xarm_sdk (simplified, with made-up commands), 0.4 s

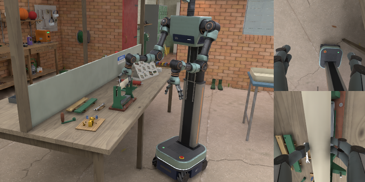R 586 -250 194, 12 -23 -97, -47 84 -26, 41, tips 0 -28 144, 12 30 146, -12 30 146. L 507 243 203, 0 0 -100, 0 -100 0, 126, tips 0 75 145, 12 -74 147, -12 -74 147. Base. Camera 1920 1356 800, -65 -70 -31, -74 67 3
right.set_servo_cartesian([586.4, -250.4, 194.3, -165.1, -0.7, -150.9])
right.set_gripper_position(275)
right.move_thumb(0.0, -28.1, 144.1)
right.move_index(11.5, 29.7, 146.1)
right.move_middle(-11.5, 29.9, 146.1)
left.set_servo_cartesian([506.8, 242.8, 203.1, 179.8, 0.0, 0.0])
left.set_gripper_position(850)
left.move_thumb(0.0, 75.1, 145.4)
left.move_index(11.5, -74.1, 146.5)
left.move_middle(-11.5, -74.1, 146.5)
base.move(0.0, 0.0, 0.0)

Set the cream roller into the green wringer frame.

right.set_servo_cartesian([586.2, -251.0, 161.8, -165.0, -0.6, -150.9])
right.set_gripper_position(174)
right.move_thumb(0.0, 13.3, 122.4)
right.move_index(11.5, -7.3, 131.1)
right.move_middle(-11.5, -7.1, 131.1)
left.set_servo_cartesian([507.4, 242.1, 203.4, 179.8, 0.0, -0.1])
base.move(0.1, -0.2, 0.0)
